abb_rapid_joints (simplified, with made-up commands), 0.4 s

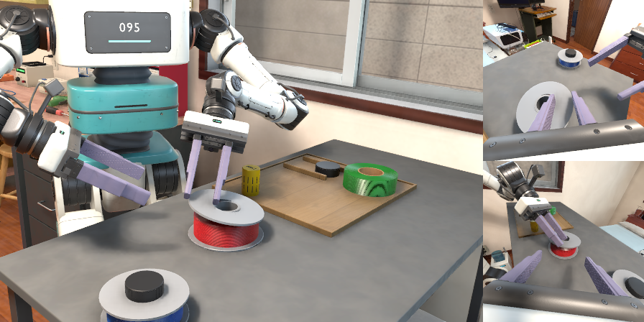R joints 46 33 -33 82 -82 74 -57, 559 -81 115, 13 86 -50, 99 -15 0, 109. L joints 45 31 -53 113 -148 67 45, 564 36 81, 66 -42 -63, -40 -90 18, 42. Torso joints 297. Base. Camera 1381 -262 443, -86 40 -32, 41 91 4
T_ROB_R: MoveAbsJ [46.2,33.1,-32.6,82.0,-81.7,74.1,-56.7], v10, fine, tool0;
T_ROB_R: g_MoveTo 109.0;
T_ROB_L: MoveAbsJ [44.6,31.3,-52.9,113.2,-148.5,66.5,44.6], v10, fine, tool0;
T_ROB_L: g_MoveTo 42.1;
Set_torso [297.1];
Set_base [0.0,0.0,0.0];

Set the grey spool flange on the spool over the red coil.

T_ROB_L: g_MoveTo 57.1;
